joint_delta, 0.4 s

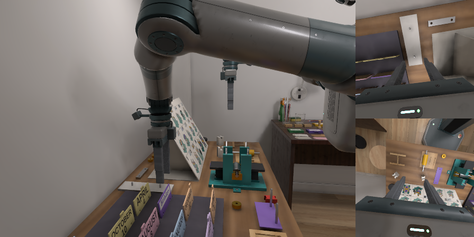R joints 114 55 -98 125 -72 92 59, 471 -267 228, 0 0 -100, -19 98 0, 65. L joints 109 31 -125 102 -78 63 74, 607 175 56, 0 0 -100, 18 -98 0, 63. Torso joints 663. Camera 281 793 363, 39 -90 -17, -92 -39 -3

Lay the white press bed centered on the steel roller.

L466492491488472476508500
